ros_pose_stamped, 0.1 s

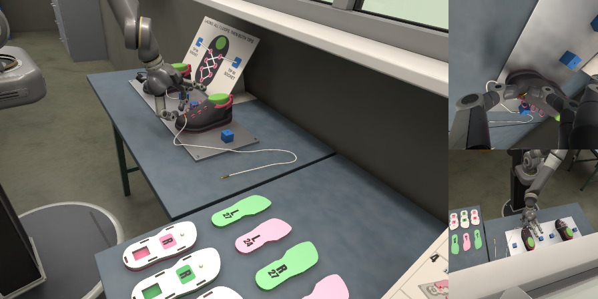R 503 -213 74, 38 -14 -92, 88 36 30, 13, tips 0 -19 158, 30 124 157, 0 17 160, -30 125 157. Base. Camera 50 -923 532, 56 59 -58, 76 -64 9
pose: {position: {x: 0.5033, y: -0.2126, z: 0.0739}, orientation: {x: 0.561, y: 0.802, z: 0.050, w: 0.199}}
gripper: {position: 0.0130}
thumb: {thumb_x: 0.0000, thumb_y: -0.0194, thumb_z: 0.1578}
index: {index_x: 0.0303, index_y: 0.1243, index_z: 0.1574}
middle: {middle_x: 0.0000, middle_y: 0.0169, middle_z: 0.1598}
ring: {ring_x: -0.0303, ring_y: 0.1245, ring_z: 0.1570}
base: {forward: 0.0000, left: 0.0000, turn_left: 0.000}

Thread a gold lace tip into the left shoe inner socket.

pose: {position: {x: 0.5040, y: -0.2155, z: 0.0804}, orientation: {x: 0.624, y: 0.740, z: 0.066, w: 0.242}}
gripper: {position: 0.0135}
thumb: {thumb_x: 0.0000, thumb_y: -0.0193, thumb_z: 0.1577}
index: {index_x: 0.0303, index_y: 0.1246, index_z: 0.1572}
middle: {middle_x: 0.0000, middle_y: 0.0170, middle_z: 0.1597}
ring: {ring_x: -0.0303, ring_y: 0.1251, ring_z: 0.1563}
